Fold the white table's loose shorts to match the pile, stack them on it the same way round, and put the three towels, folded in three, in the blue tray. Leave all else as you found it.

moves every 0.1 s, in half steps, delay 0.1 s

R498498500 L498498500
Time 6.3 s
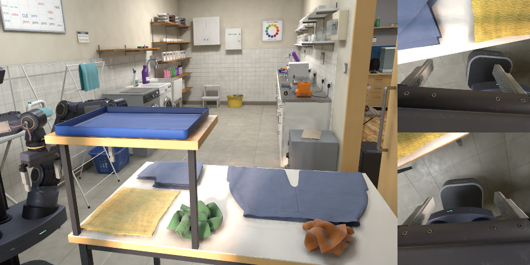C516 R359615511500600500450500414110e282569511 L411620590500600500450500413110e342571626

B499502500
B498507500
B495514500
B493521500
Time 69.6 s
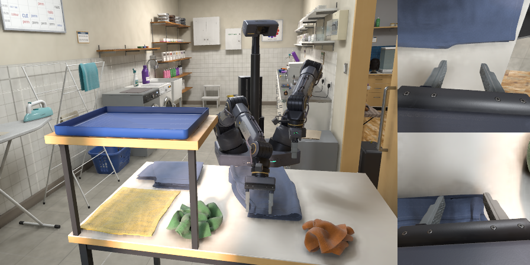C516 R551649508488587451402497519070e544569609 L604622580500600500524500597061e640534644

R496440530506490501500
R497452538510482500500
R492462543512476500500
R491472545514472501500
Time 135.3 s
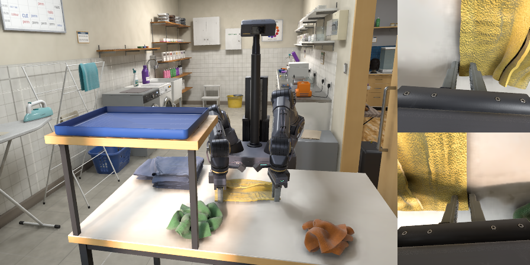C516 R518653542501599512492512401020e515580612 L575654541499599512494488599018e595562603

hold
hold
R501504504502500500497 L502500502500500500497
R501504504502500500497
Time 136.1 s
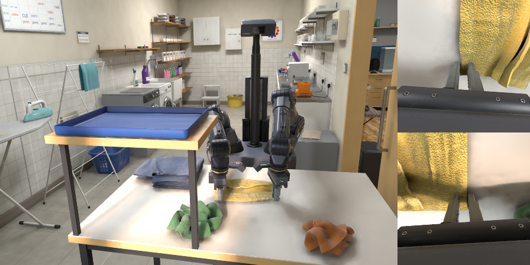C516 R518653542501599512492512401015e515580612 L574654541499599512494488599012e595562603

R501504504500500500497
hold
R500504502502500500497 L502502502500500500497
hold
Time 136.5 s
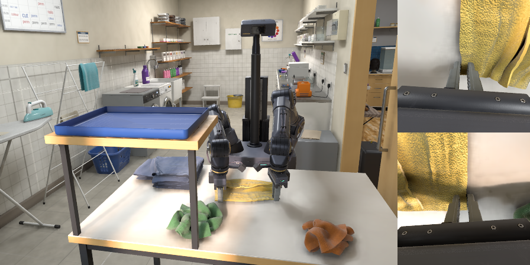C516 R518653542501599512492512401012e515580612 L574654541499599512494488599010e595562603

R501504504500500500497 L502502502500500500497
hold
hold
R501506504502500500497
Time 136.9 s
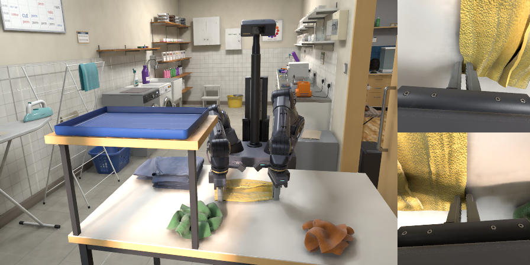C516 R518653542501599511492512401009e515580612 L574653541499599512494488599007e595562603

hold
hold
hold
hold
R501502504498500500500 L500498498498504500500
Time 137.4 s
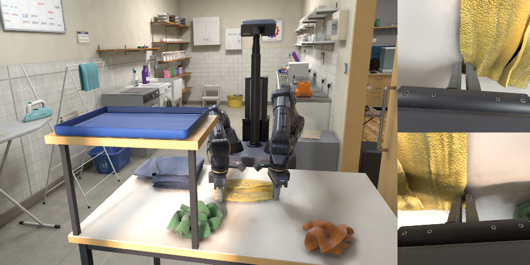C516 R518653542501599512492512401006e515580612 L574653541499599512494488599007e595562603

R499496504494502501500 L499492494494506499500
R498490502492504500500 L498488491492508500497
R498486502492504500500 L496484489490508500500
R496484499490504500497 L494480487490510500500
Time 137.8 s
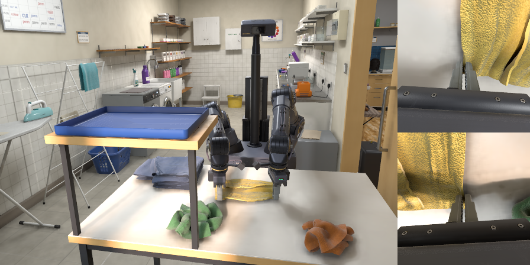C516 R518651542501600508490508401004e514576614 L574652539499600508499492600005e595561603

R496482499489504502500 L496480489490510500506
R496482499491504502500 L498482489492508500506
R500484500494502501506 L498484491492506500500
R500490502496502499500 L499490496494504499500
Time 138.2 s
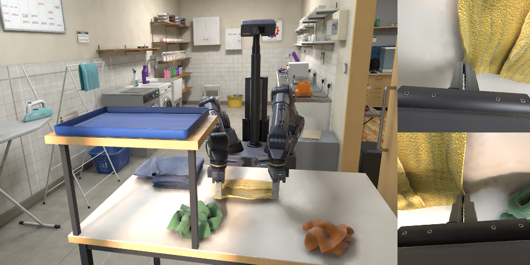C516 R517648541500600501487501401003e512571617 L573648536500600501505499600003e595559605

R500496502
L500500502
hold
hold
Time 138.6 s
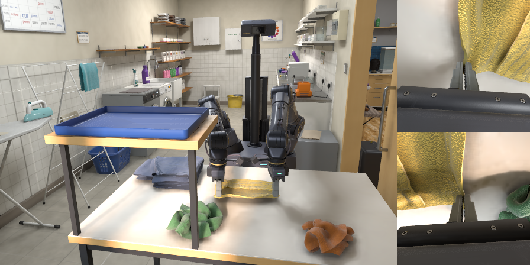C516 R517647541500600500486500401003e512569617 L573647536500600500506500600003e594558606

hold
R498490502491500502500 L498492500494504501500
R495480503483502503500 L497482495487508502500
R494470509477502504500 L497472495479510502500e497470526
R494466511475502505500 L496468497475512503500e500462535
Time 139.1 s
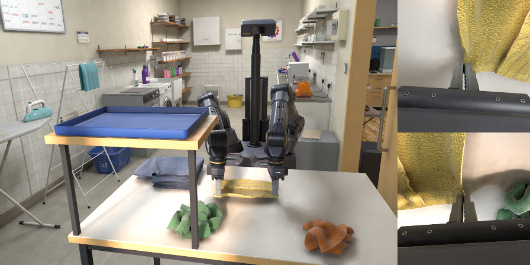C516 R517646541499600494486494401003e511565620 L572646535500600495509505600003e595556607

R497462518479502504500 L495464505479510504500e504462535
R499464524487502502500 L499462514486506501500
R501468527492502500500 L502466521489504502500
R503470529492502500500 L503468527489502502500
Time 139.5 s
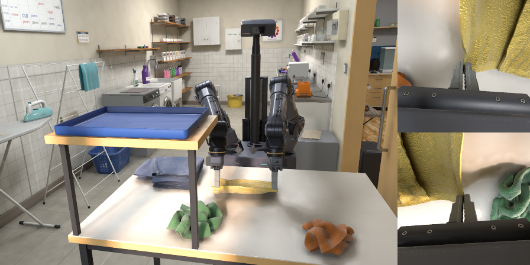C516 R516638545497598480485480403003e509553629 L572639536497598481515519597003e595548615

R506470532491502502500 L506470532489500502500
R505474536491502502500 L505474536490500500500
R505478538489500502500 L505478536490502500500
R507484538489500502500 L505482538489502502500
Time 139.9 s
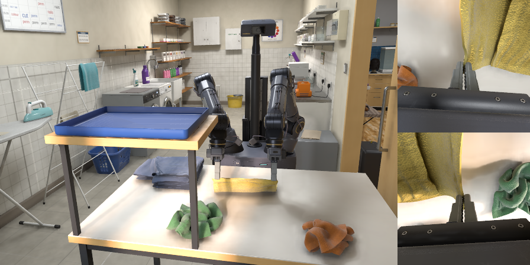C516 R516633551495596474484474405003e508544637 L572633542496596474516527595003e598540624

R509486538489500502500 L507486540489500502500
R509488538489500502500 L509488538489500502500
R506490534489500502500 L506490534491500502500
R505492525492500500500 L505494525494500501500
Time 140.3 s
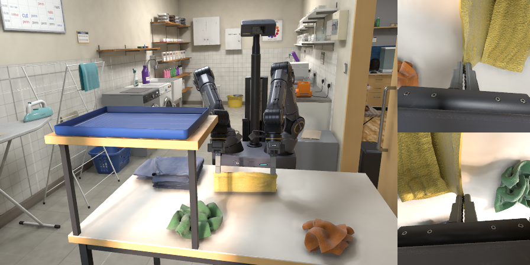C516 R518630559494594466484466407003e508537647 L573630550494594466516534592003e601533633

R504496513 L504496513
L501498506498500500500
R500498502
hold
